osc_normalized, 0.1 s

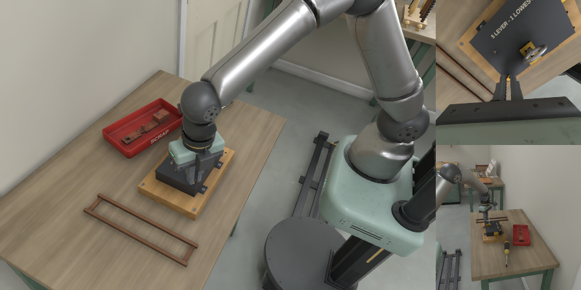R 447 351 92, 0 0 -100, -58 -82 0, 8. Camera 268 756 665, 22 -66 -72, -90 -43 12

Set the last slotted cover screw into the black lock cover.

[0.001, -0.003, -0.019, 0.000, 0.000, 0.000, 1.00]
